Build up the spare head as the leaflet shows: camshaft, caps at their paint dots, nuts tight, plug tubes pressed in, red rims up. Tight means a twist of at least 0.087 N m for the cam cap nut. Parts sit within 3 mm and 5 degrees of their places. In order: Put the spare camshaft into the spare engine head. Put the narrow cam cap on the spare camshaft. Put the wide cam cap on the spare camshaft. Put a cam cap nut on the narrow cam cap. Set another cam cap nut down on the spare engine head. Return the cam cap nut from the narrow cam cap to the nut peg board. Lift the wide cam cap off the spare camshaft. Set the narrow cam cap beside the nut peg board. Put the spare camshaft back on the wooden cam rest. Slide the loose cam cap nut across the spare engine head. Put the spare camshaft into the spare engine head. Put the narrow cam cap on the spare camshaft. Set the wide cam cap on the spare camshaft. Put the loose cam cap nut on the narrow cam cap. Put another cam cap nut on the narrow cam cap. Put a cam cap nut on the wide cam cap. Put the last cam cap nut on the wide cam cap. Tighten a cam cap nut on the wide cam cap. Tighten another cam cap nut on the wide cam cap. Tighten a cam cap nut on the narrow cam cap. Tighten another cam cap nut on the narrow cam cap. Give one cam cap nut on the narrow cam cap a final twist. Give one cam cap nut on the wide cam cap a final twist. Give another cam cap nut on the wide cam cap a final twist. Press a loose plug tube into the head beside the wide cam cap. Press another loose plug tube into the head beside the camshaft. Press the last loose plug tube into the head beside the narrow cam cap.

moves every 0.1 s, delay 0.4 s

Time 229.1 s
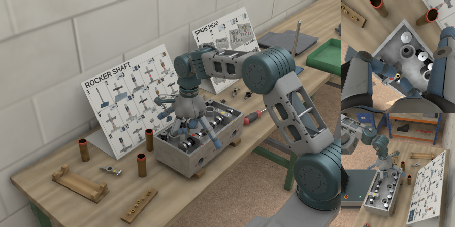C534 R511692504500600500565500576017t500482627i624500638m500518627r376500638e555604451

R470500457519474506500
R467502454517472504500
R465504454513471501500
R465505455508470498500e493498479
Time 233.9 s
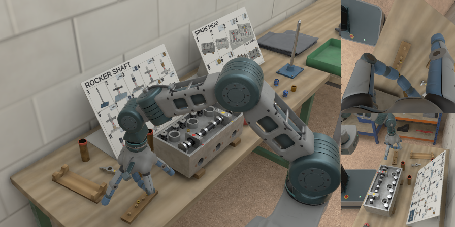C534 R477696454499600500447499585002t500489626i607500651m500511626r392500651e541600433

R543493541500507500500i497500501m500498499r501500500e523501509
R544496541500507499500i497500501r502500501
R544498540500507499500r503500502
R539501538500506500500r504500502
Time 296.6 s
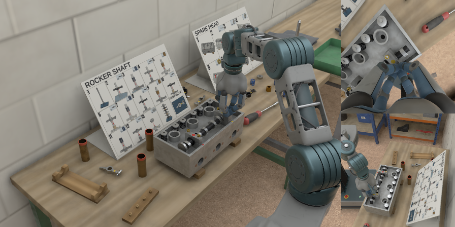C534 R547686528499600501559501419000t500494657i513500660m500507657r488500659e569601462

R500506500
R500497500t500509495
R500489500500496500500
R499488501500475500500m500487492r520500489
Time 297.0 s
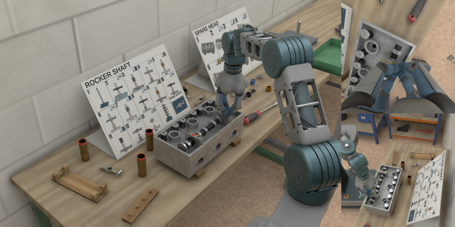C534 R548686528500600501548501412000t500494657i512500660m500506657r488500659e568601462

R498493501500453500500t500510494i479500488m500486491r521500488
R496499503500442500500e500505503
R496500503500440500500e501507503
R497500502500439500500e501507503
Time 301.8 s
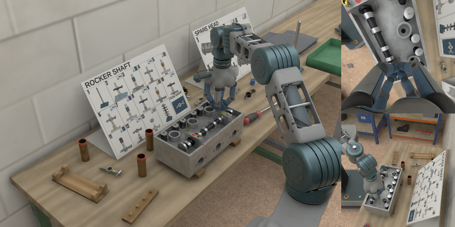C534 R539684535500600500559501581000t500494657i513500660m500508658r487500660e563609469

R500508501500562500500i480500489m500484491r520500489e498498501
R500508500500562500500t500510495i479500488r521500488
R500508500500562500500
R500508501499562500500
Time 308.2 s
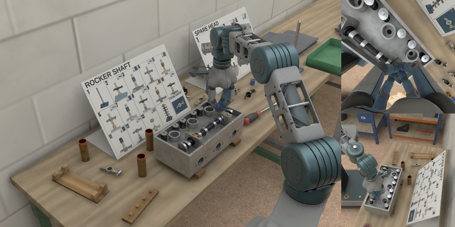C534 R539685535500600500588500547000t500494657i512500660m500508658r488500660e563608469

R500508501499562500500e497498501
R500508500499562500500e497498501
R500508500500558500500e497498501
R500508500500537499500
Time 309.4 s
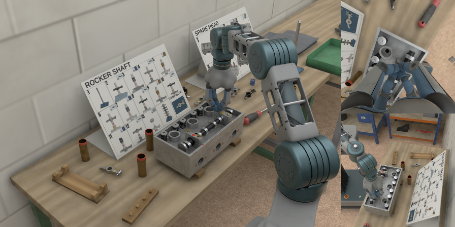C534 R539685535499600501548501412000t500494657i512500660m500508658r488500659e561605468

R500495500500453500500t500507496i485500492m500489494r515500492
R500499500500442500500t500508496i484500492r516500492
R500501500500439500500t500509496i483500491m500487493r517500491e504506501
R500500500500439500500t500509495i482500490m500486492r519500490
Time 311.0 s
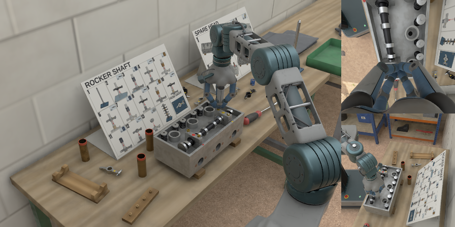C534 R539683535500600500482500598000t500493657i512500659m500508658r488500660e564609468

R499501500500440499500e499504499
R500500500500439499500
R501500500500439500500
R500500499500439500500e501502499
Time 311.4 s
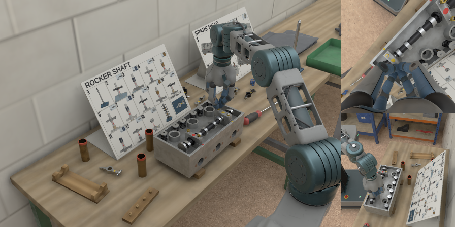C534 R539682536500600500412500547000t500493657i512500659m500508658r488500660e564611468

R499500499500440500500
R499500499500440500500
R500500500500439500500e501502499
R500500500500439500500
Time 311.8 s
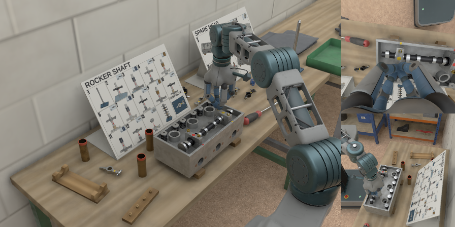C534 R539683536500600500408500460000t500493657i512500659m500508658r488500660e564612468

R501501500500444500500
R500508500501464500500
R500515500501491500500
R500512500500523500500e501507501
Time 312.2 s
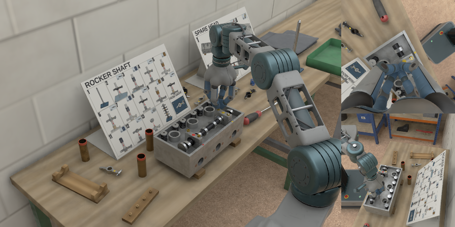C534 R539683535500600500474500403000t500493657i512500659m500508658r488500660e564613468

R500509500499548500500
R500509500499559500500
R500509500499562500500t500506497i486500493m500490495r514500493
R500509500499562500500t500505498i488500494m500491496r513500494e499502501
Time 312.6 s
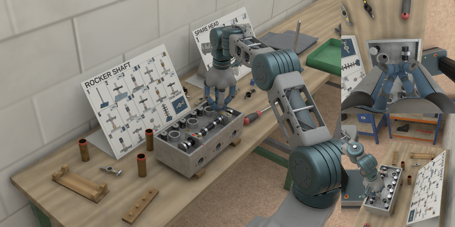C534 R539685536500600501482501402000t500494657i512500659m500508657r488500660e565613468

R500508500499562500500e499503502
R500508499499562500500r513500493e499503502
R500509499499562500500
R500509499499561501500
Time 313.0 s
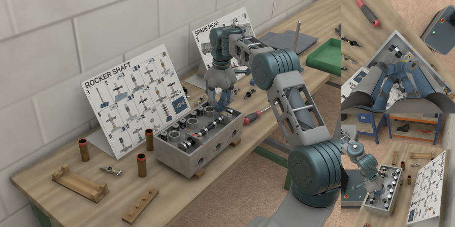C534 R539685536500600501412501452000t500494657i512500659m500509658r487500660e564612468

R500509500499561501500
R499508500499562500500e499501502
R499508500499562500500e499502502
R499509500499562501500
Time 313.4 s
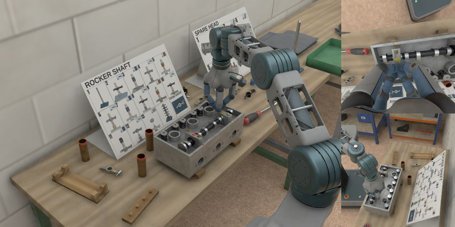C534 R539685536500600501408500539000t500494657i512500660m500509658r487500660e564612468

R499509500499562501500
R499508500499561500500
R499508500499561500500e500499500
R499508500500562500500e500500500
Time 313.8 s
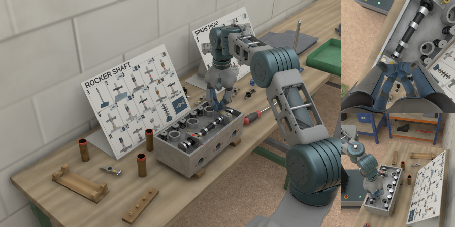C534 R539685535500600500463500593000t500494657i512500660m500509658r487500660e564611468

R500508501500562500500t500506497i487500493m500490495r514500493e500499500
R499508501500562500500t500505497m500491495r513500493e499498500
R500508501500562500500r514500493e499497499
R500508501500562500500t500506497i486500492m500489494r515500492e498497500
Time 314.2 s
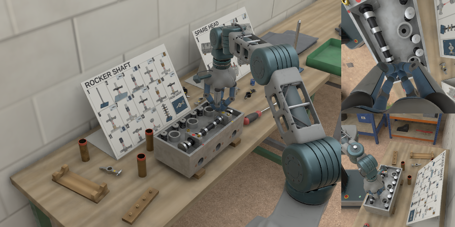C534 R539685535500600500549500587000t500494657i512500660m500509658r487500660e563609469

R499508501499562500500e498498500
R500508501500562500500t500505498i487500494m500491495r513500493e497498501
R500508501500562500500t500506498r514500493e497497500
R500508501499562500500t500506497i485500492m500489494r515500492e497498501
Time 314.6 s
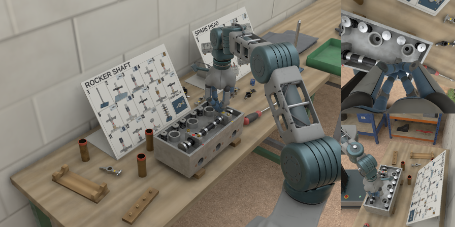C534 R539685535500600500600500505000t500494657i512500659m500508658r488500660e563607468

R500508501499557500500t500505498i487500494m500491496r513500494e497498501
R500508500499537500500e498499501
Re499501501
Rm500491495r513500493
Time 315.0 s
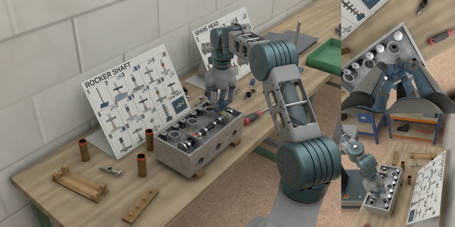C534 R539685535499600501574501433000t500494657i512500660m500509658r488500660e562606468

R500508500499501499500
hold
hold
R501500500
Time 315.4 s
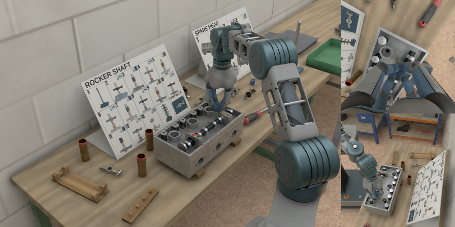C534 R539685535499600501549501413000t500494657i512500660m500509658r487500660e562605468

R501493500499496500500
R500492501500476500500t500506497i487500493r514500493
R500495500500453500500t500507496i486500492m500489494r515500492
R500499500500442500500t500508496i484500491m500488493r516500491e504505500
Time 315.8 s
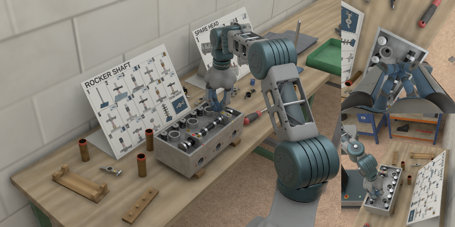C534 R539685535500600500549501413000t500493657i512500660m500509658r487500660e561605468

R500500500500439500500i483500491m500487493r517500491
R500500499500439500500t500509495i482500490m500486492r518500490
R499500500500439500500t500510494i481500489m500485491r520500489
R500501501500440500500t500511494i480500488m500484490r521500488e503506501
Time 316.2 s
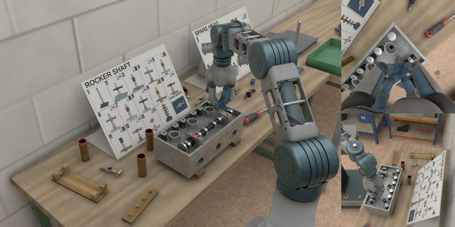C534 R539683536500600500588500453000t500493657i512500660m500509658r488500660e562606468

R501500500500440500500
R500500500500439500500
R499500500500439500500e502506501
R499500500500439500500
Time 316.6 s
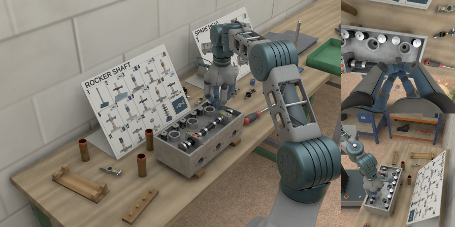C534 R539683536500600500592500540000t500494657i512500659m500508657r488500659e563607468

R501500500500440500500
R500501500500440500500e501504501
R499501500500439500500
R500500500500439500500
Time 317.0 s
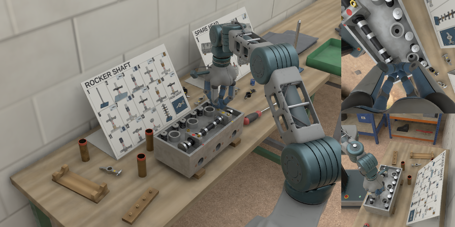C534 R539683536500600500525500597000t500494657i512500659m500508657r488500659e564609468

R500500499500439499500e500506499
R500500499500440499500
R500500500500440500500
R499500501500439500500
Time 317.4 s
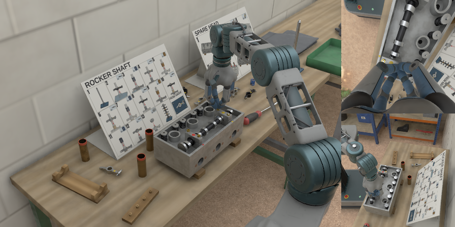C534 R539683536500600500440500580000t500494657i512500659m500508657r488500659e564610468

R499500500500439500500e500503501
R500499500500440500500
R501500500500440500500
R500501500500439500500
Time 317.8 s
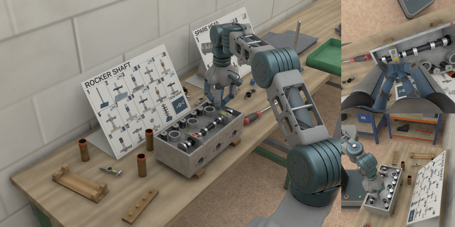C534 R539683536500600500400500503000t500494657i512500659m500508657r488500659e564611468

R500500499501439500500e502503499
R500499499501440500500
R500501499500444500500
R499509500500464500500
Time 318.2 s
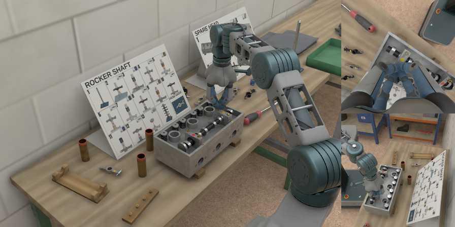C534 R539683536500600500444500417000t500494657i512500659m500508657r488500659e564612468

R500515500500490500500
R501511500500523500500
R500508500500548500500t500507497i485500492m500489494r515500492e499503502
R500508500499560500500t500505498i488500494m500492496r512500494e499502502
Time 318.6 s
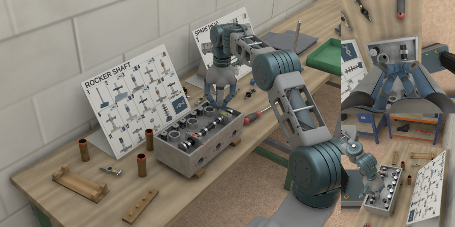C534 R539685535500600500505500400000t500494657i512500659m500508657r488500659e565613468

R501508500499562500500m500491496e499501501
R501508500499562500500e498500503
R500508499499562500500e498502503
R500508499499562500500e499502501
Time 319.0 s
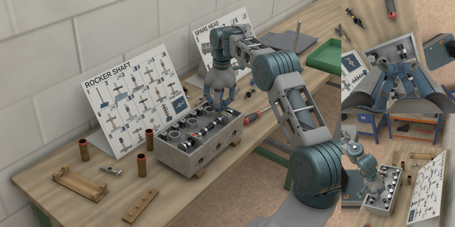C534 R539685536500600501442501419000t500494657i512500659m500509658r488500660e565613468

R500508499499562500500
R500508500498562500500
R500508500498562500500
R500508499499561500500e500501502
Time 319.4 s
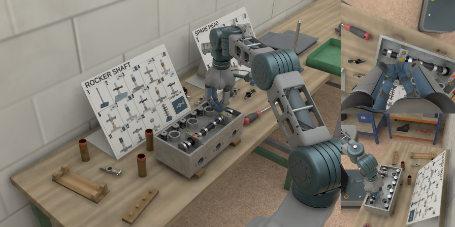C534 R539685536500600501401501483000t500494657i513500660m500509658r487500660e564613468

R500508499500561500500e501503501
R499508500500562501500
R499508500499562501500
R499508500499562500500
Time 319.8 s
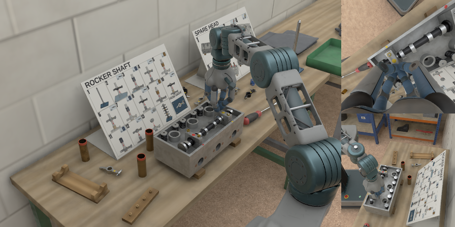C534 R539685536501600500425501567000t500494657i513500660m500509658r487500660e564612469

R499508500499562500500
R499508500500562500500e500499500
R500508501500561500500e501500499
R500508501500561500500e499499501
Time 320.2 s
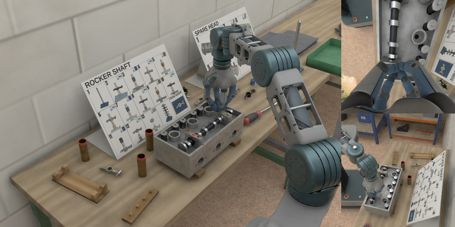C534 R539685535500600500517500599000t500494657i513500660m500509658r487500660e563610469

R499508501500562500500e498498501
R500508501500562500500i487500493e499499500
R500508501500562500500
R500508501500562500500
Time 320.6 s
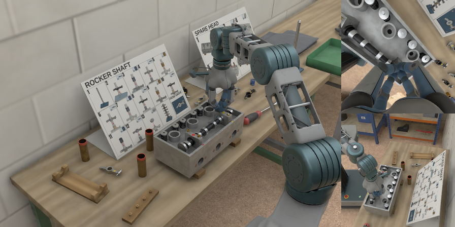C534 R539685535500600500587500549000t500494657i513500660m500509658r488500660e563609468

R500508501499562500500
R500508500499562500500
R500508500500558500500e498499500
R500508500500537500500
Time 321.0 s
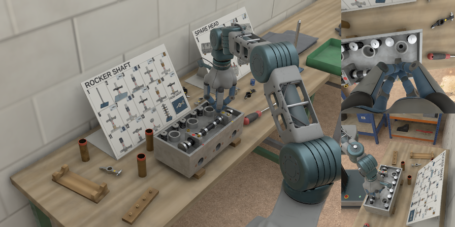C534 R539685535500600501592501462000t500494657i512500659m500509658r488500660e562607468

R501508500499515500500
hold
hold
R501500500
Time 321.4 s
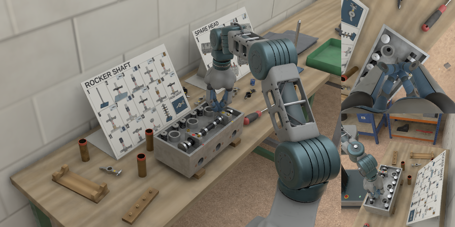C534 R539685535499600501552502414000t500494657i513500659m500509658r487500660e562605468

R500493500499496499500
R500492501500475500500t500506497i486500493m500490495r514500493
R500495500500453500500t500507496i485500492m500489494r515500492
R501499500500442500500t500508496i484500491m500487493r517500491e504504501
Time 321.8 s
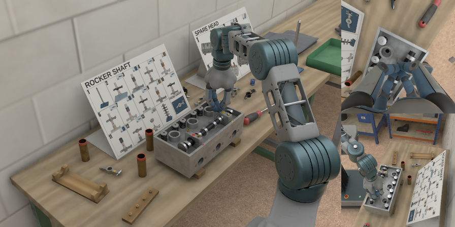C534 R539685535499600501549501413000t500494657i513500660m500509658r487500660e562605468

R500500500500440500500t500508495i482500490m500486492r518500490
R500500500500440500500t500509495i481500490m500485491r519500489
R499500500500439500500t500510495i480500489m500484491r520500489e502506501
R500501500500439500500t500510494m500483490r521500488
